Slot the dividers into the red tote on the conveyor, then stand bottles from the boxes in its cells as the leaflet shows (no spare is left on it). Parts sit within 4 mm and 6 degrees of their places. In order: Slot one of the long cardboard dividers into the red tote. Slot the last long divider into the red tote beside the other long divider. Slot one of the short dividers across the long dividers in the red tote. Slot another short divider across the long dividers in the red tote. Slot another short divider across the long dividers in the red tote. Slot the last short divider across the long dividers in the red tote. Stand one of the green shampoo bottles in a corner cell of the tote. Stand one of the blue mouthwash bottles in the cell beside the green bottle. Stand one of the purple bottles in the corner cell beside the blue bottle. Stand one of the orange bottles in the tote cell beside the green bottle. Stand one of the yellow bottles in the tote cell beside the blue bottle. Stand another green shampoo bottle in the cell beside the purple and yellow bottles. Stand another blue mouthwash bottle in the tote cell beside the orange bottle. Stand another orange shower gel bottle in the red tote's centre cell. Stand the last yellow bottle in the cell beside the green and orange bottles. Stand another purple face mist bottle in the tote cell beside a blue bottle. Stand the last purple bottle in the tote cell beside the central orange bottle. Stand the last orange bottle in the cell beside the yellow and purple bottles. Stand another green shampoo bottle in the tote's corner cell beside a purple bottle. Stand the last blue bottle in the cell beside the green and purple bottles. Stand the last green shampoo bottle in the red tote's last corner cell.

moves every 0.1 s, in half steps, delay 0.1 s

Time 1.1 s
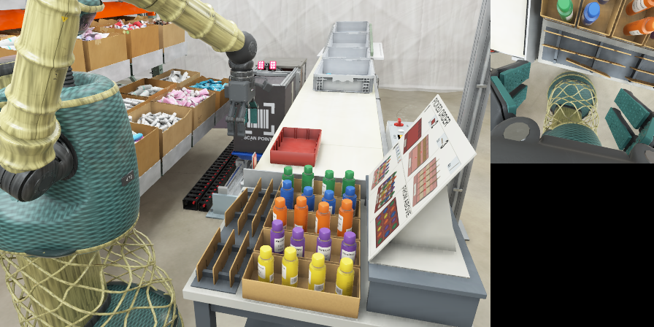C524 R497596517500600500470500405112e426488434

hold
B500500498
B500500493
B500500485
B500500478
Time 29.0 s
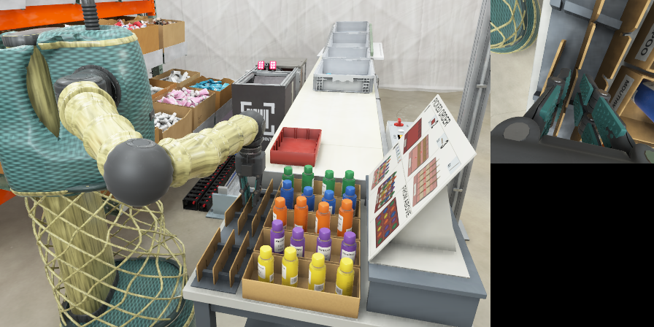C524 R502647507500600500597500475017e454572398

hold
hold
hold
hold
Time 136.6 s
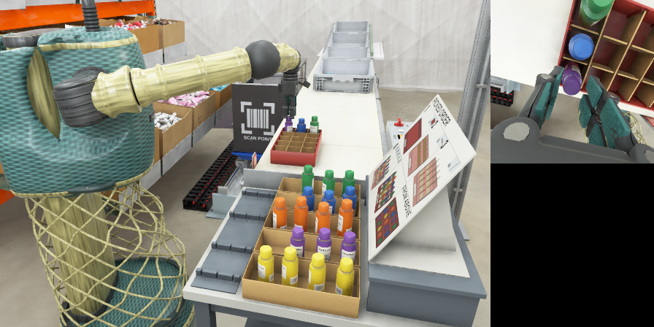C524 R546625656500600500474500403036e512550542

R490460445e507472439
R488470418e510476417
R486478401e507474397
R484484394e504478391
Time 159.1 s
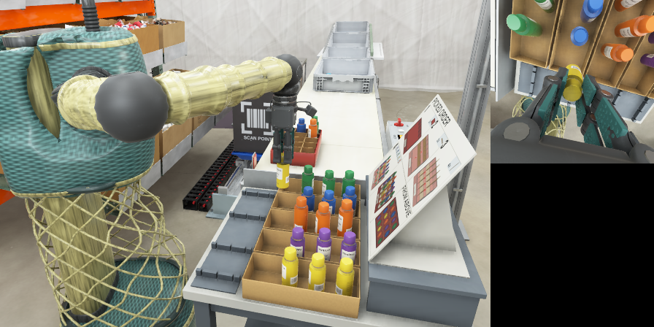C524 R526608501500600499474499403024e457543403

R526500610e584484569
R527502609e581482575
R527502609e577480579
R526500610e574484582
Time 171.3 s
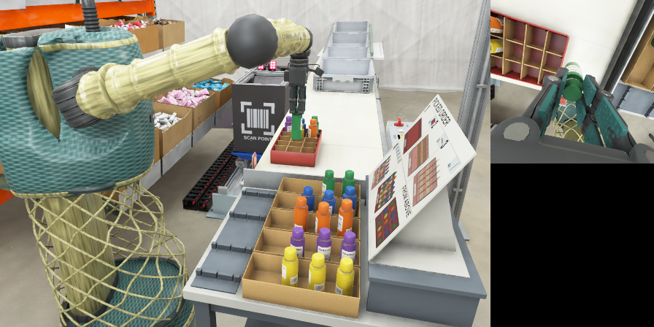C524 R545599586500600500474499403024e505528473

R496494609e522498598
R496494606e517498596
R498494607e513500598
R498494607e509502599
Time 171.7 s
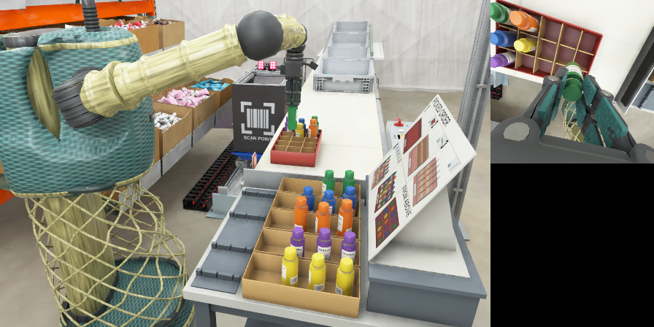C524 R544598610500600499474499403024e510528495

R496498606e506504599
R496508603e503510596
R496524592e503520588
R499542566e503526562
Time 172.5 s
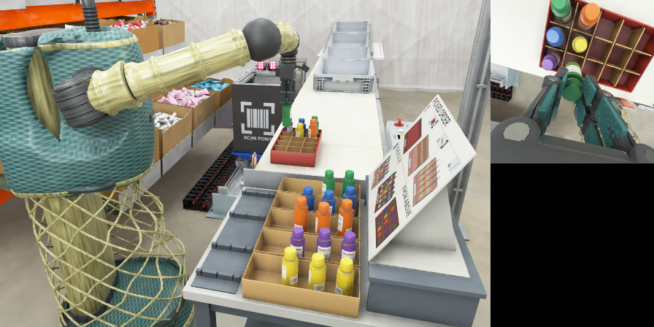C524 R542608643500600500474500403024e511535528

R500518500
R499508499
R499502499
hold
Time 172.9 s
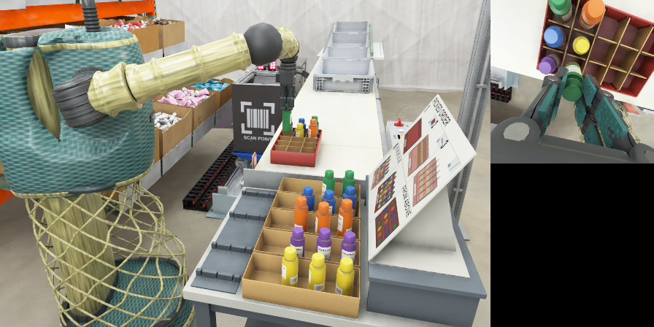C524 R542613643500600500474500403024e512537528

hold
hold
R500512500
R500528500
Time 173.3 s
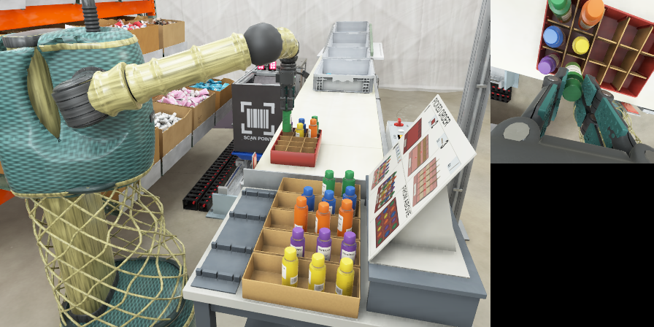C524 R542613643500600500474500403024e512537528

R499548501e506524503
R499556501e508534503
R500556500e507532501
R500544500e504524501
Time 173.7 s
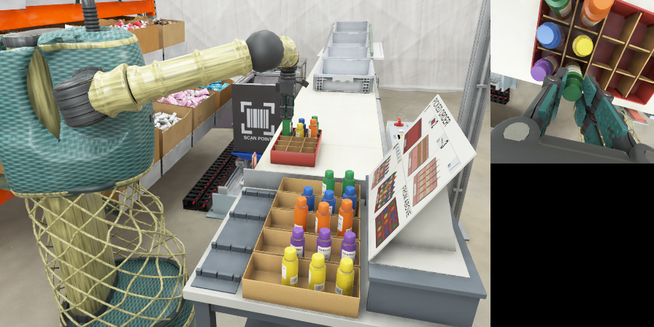C524 R542624643500600500474500403024e513542529

R499528499
R499512499500500500512
R500504500
hold
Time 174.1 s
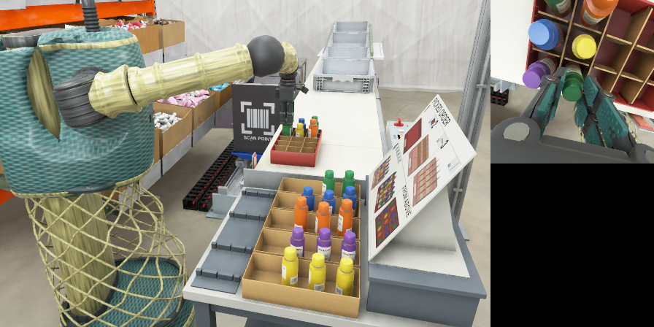C524 R542629643500600500474500403035e514546529

hold
hold
hold
R500482500
R500464497
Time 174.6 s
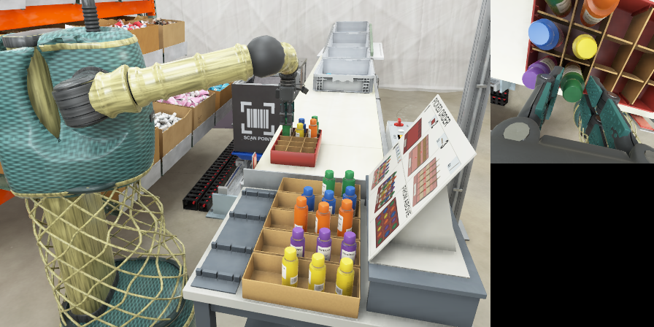C524 R542629643500600500474500403036e514546529

R499450487e497474483
R498448473500500500506e497472469
R500454443e498472442
R500464418e498474417
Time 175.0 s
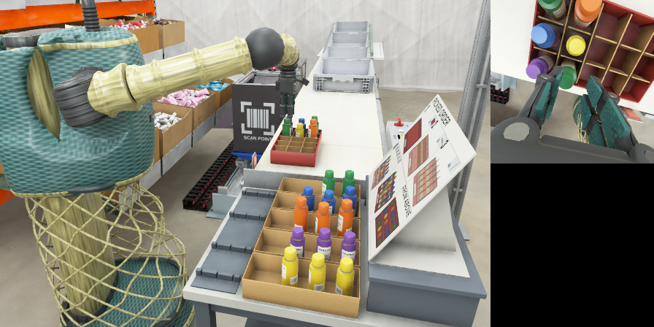C524 R542619639500600500474500403041e513540525

R498476400e497478401
R498486391e494484395
R500494387e490488394
R500498387e486492395
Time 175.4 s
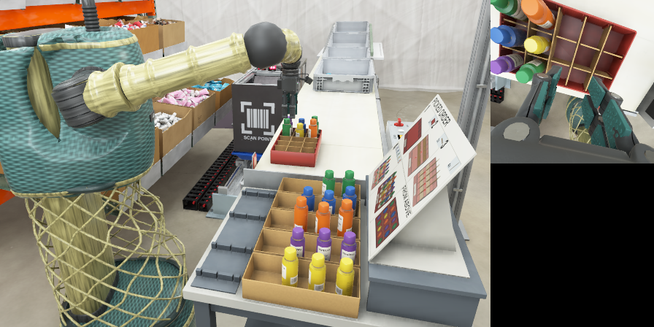C524 R542614617501600501474501403042e513535505

R498502385e483498395
R497504387e478500397
R500506387e474500398
R500508387e470500403
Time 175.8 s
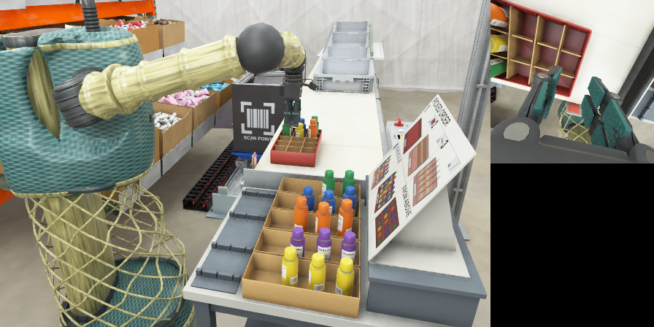C524 R542614593500600501474501403042e509534482

R498508388e467506403
R498508388e463508404
R498508388e460508410
R498508388e454506410
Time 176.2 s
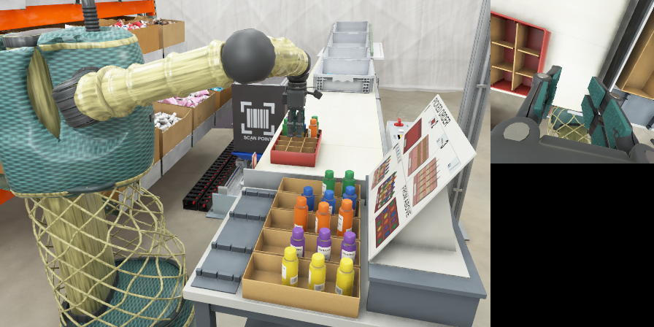C524 R543616568500600501474501403042e502535460

R498506388e452510412
R498508388e449514412
R500508390e447512420
R500508390e443514421
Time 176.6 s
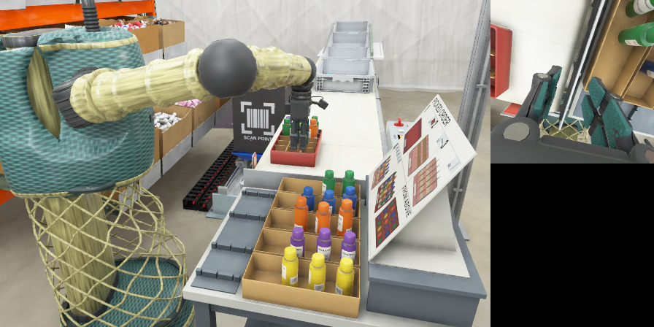C524 R543617547500600501474501403042e492537440

R498508391e440516424
R497508390e439516428
R498508391e439514434
R500510395e440520438
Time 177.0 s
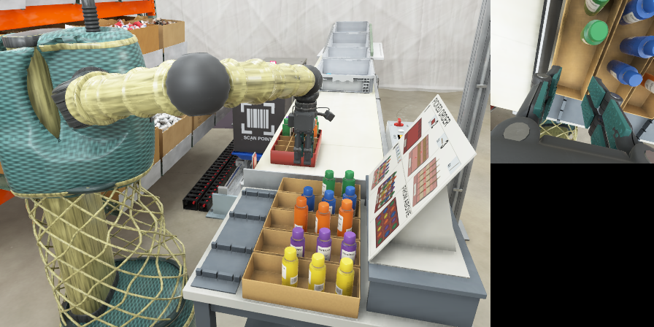C524 R543620520500600501474501403042e479541422

R498510408e446520446
R498512422e455516458
R500510441e466510472
R500508455e473506479
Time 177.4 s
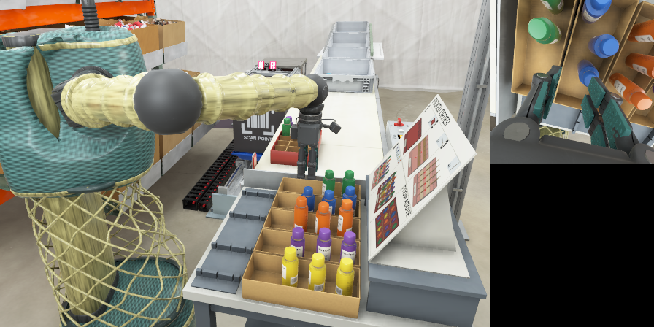C524 R543622500500600501474501403042e467545410

R500506469e483508486
R499506482
R499506493
hold
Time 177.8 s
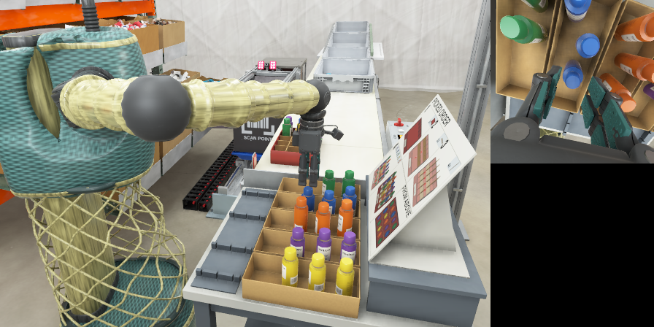C524 R543624494500600500474500403042e463547407

hold
hold
R501510501
R501522501
R500534500
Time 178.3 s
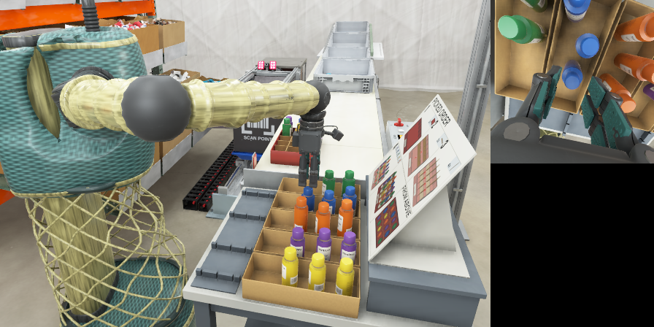C524 R543625494500600500474500403042e463547407

R500538500
R499532501
R499520501
R499508501
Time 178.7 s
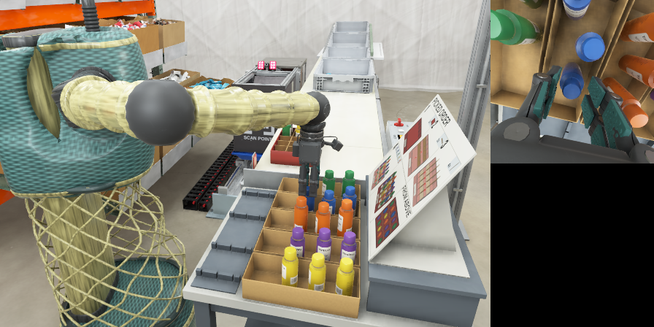C524 R543632494500600500474500403042e464549407

hold
R499500501500500500460
R500500500500500500460
R500500500500500500460
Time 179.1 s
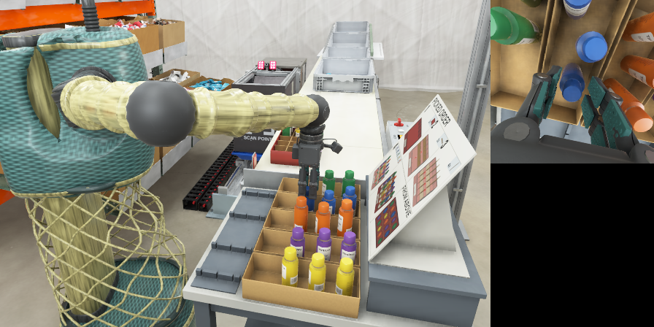C524 R543633494500600500474500403042e465549407

R501498501500500500472
hold
hold
R499498501
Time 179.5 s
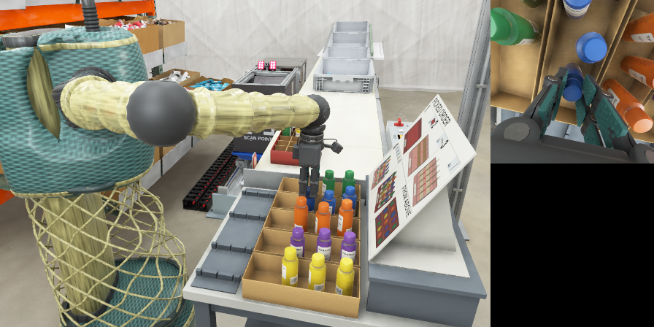C524 R544633494500600500474500403024e465549407

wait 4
R499482501e497502497
R499464501
R499438501
R500422503
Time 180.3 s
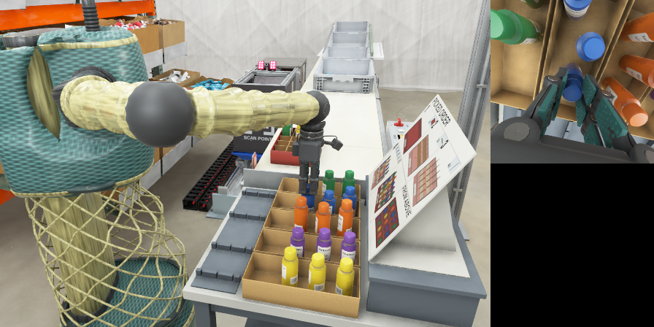C524 R543630494500600500474500403024e464549407

R501422513e497472506
R506434525e510478513
R511450551e531478528
R514460576e548470545
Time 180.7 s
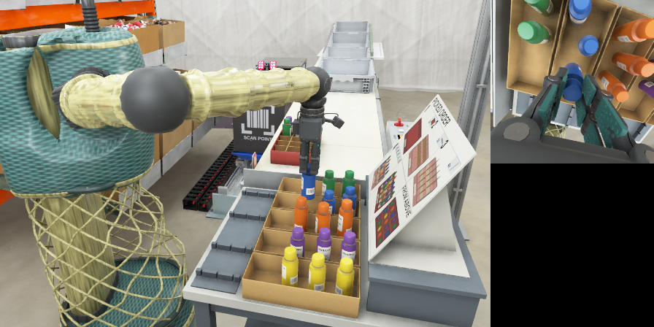C524 R544614497500600500474500403024e464543408

R517472596e561470561
R520480605e565474568
R520488607e567480572
R520494607e564486572
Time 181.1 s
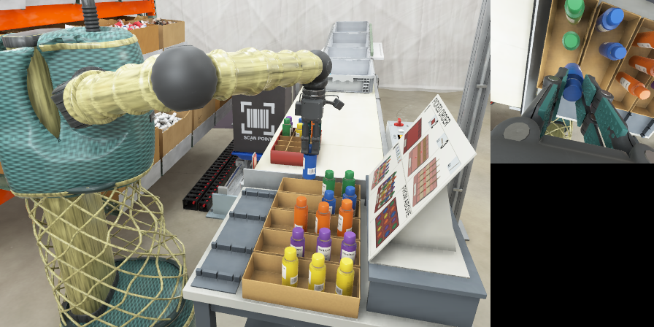C524 R547608516499600500474500403024e476537420

R520498607e562488576
R519502606e558490578
R520502607e557492582
R520502607e555494586
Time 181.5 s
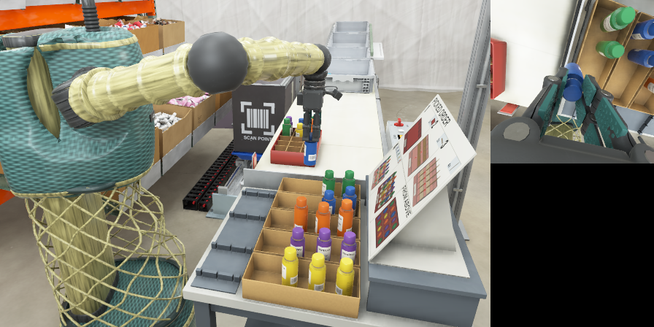C524 R551607539499600500474500403024e489534437

R520502607e551496588
R520502607e547500586
R520504605e544502589
R520504605e541504592
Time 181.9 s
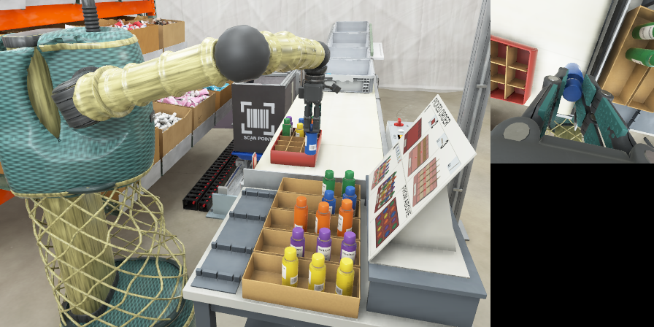C524 R555608562499600500474500403024e500533457

R520504607e537504596
R520504607e533504597
R520506605e530508597
R522508603e526512596
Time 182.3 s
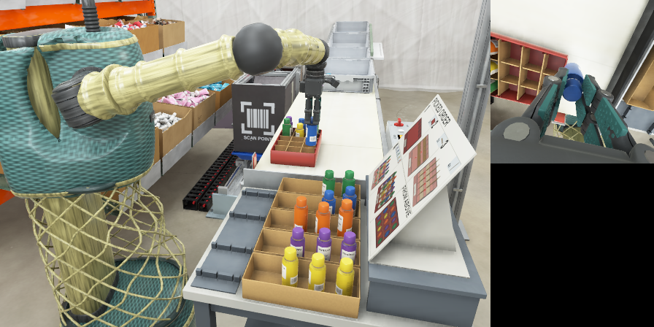C524 R559609586499600500474500403024e508534478

R520510602e522514598
R517512599e517514596
R516512586e513516583
R514512571e509516571
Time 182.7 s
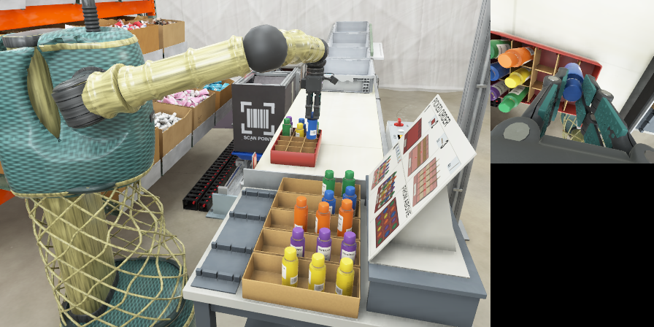C524 R563611608499600500474500403024e513537500

R511514554e504514552
R507516538e504516538
R506514523
R503512511
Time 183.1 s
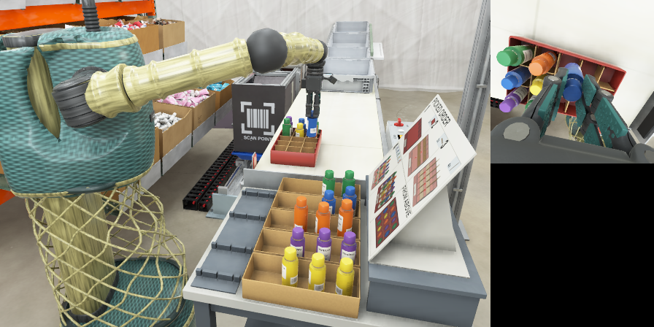C524 R565615621499600500474500403024e514540513

R503506503
R500502500
hold
hold
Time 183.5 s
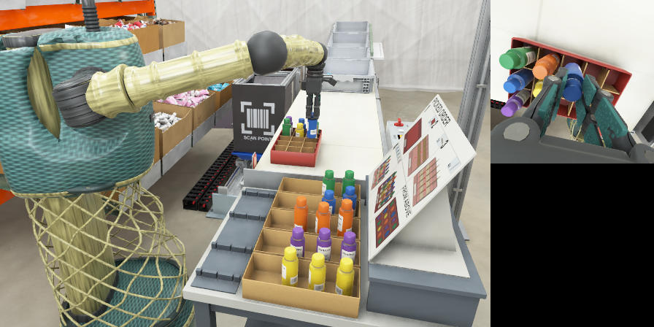C524 R566617622500600500474500403024e514541515

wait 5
R499512499
R499528499
R500546500
R500558500e507534501
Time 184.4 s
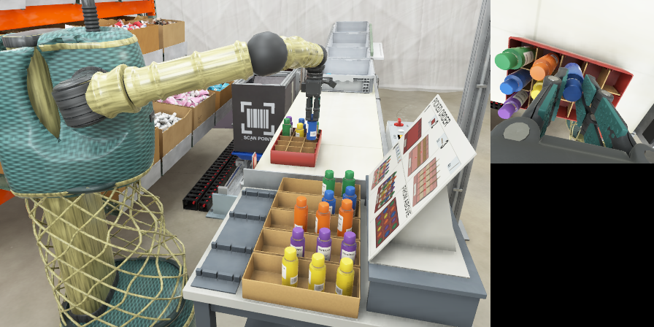C524 R565618622500600500474500403024e515542515

R497556500e507534501
R500546500e504524501
R500526500e503514503
R499514501499500499512
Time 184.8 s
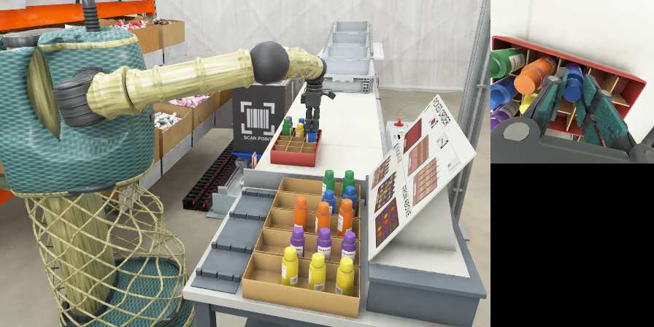C524 R566631622500600500474500403024e516548515

hold
hold
hold
hold
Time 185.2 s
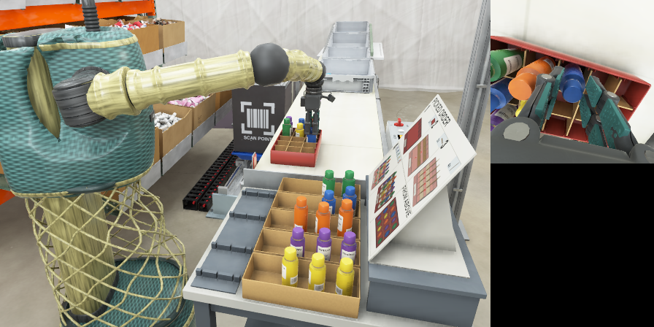C524 R566633622500600500474500403036e516549516

hold
R500482500
R499464499
R499448496e496476490
R496444490501500501506e496476484
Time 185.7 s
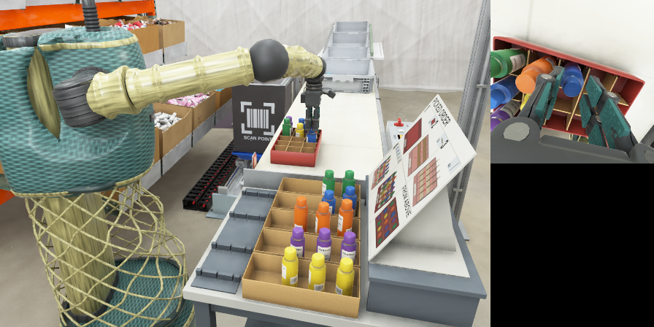C524 R565628622500600500474500403036e515547515

R493450467e494470463
R487460442500500500500e493470439
R483468418e490474417
R480474401e486476401
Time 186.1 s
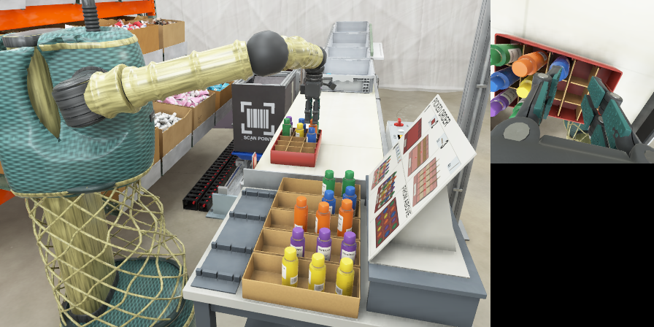C524 R563618613501600500474500403042e514541507

R477484393e481482394
R476488391e477486395
R476492391e473490397
R477494393e470492400
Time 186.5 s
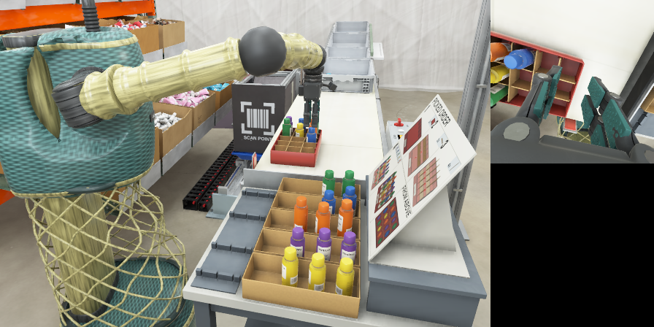C524 R559614590501600501474501403042e510536484

R477498393e466494401
R476500391e461498403
R476500391e457500404
R476502391e454502407
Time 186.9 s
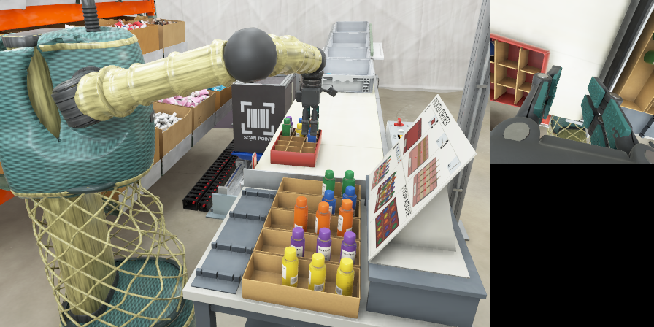C524 R554614567501600501474501403042e503535462

R476502391e452504410
R476504391e447506411
R477504393e445508414
R477504393e440512415
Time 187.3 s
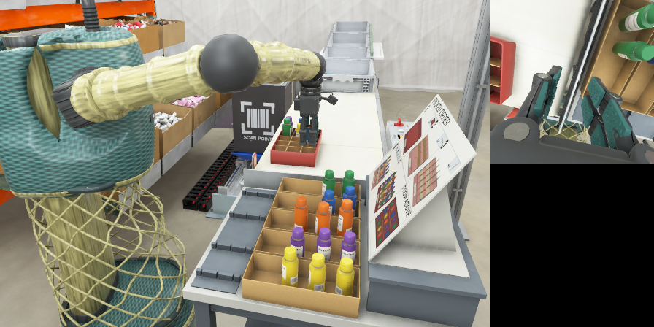C524 R550614543501600501474501403042e493535442

R476504391e436514417
R476504391e435512424
R477504393e432514427
R477504395e430516431
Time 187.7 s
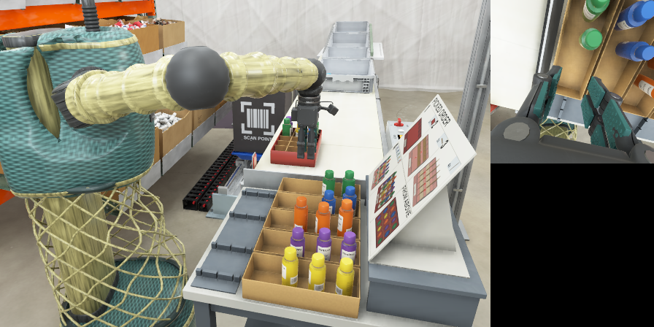C524 R545615519500600501474501403042e479538423

R476504394e428518434
R476504391e425520437
R476506394e426526441
R477506401e432526449
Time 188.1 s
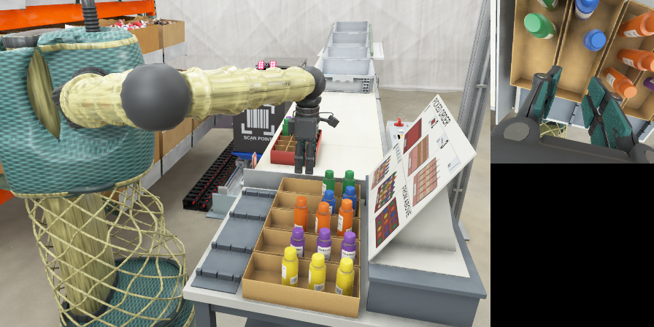C524 R540616496500600501474501403042e463542408

R481506414
R483506427
R487506442
R490506456
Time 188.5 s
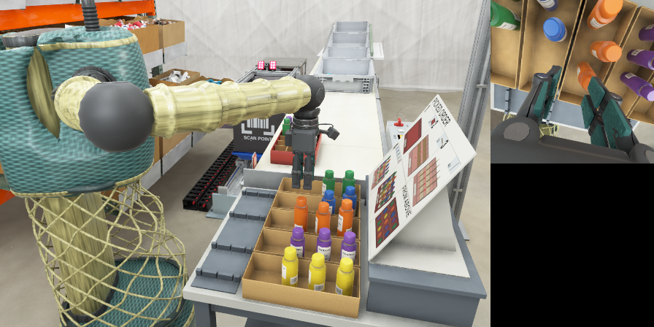C524 R536618478500600501474501403042e449547398

R494506472
R497506483
R499504493
hold
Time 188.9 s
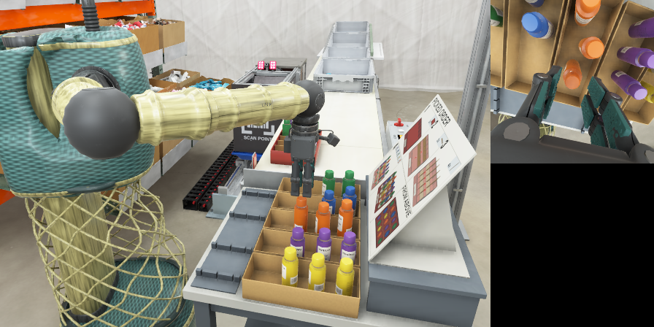C524 R536619472500600500474500403042e444549395

hold
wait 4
R500498503
hold
hold
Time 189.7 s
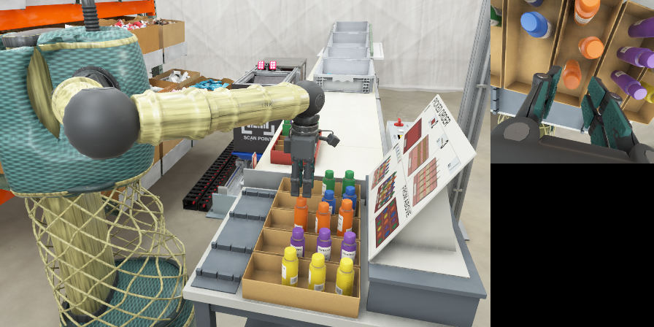C524 R535619472500600500474500403042e444549395

R499500501
R499502501
R499510501
R500520503e503510500
R501532501e507518501
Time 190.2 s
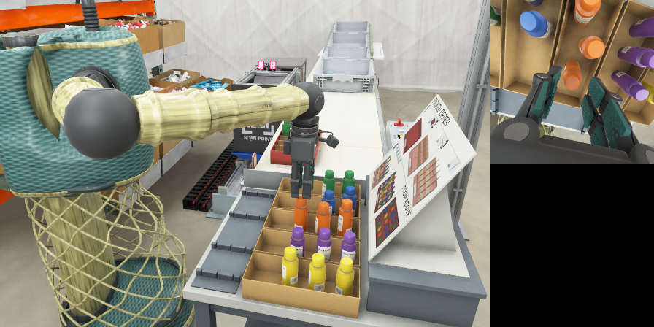C524 R535621472500600500474500403042e444549395

R500540500
R500532500
R499520501
R500508503
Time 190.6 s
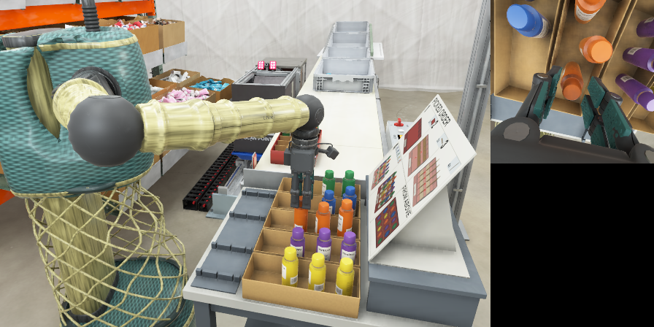C524 R536628472500600500474500403042e445552395

hold
hold
R500498500500500500460
R499498501500500500460
R499500501500500500460
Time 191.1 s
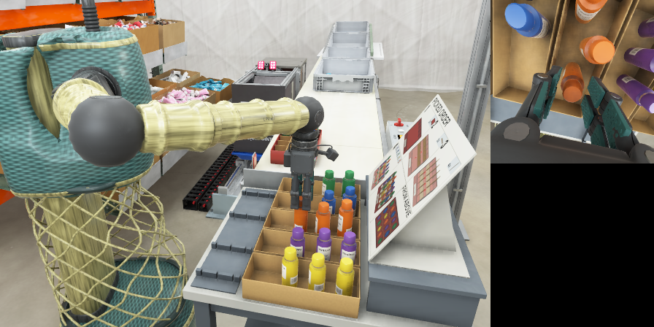C524 R536629472500600500474500403041e445552395

hold
hold
hold
R500484500
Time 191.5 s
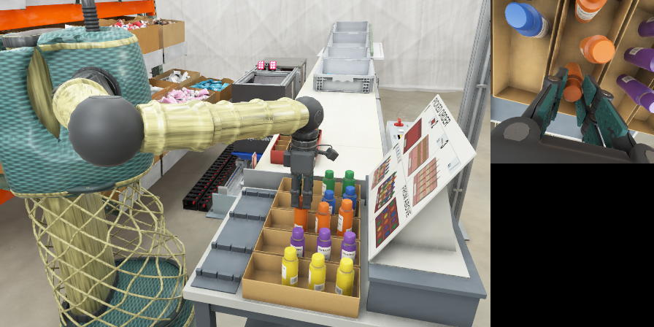C524 R535629472500600500474500403024e445552395

R500464500
R500438503
R500422506
R501424513e503480506
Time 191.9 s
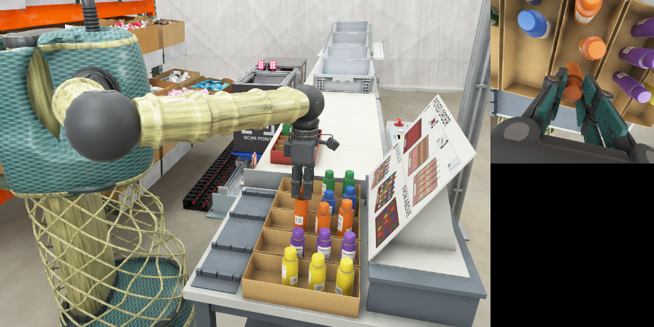C524 R536619472500600500474500403024e444550395

R503438525e513482510
R507452552e533476521
R512460579e551466534
R513470600e564466544
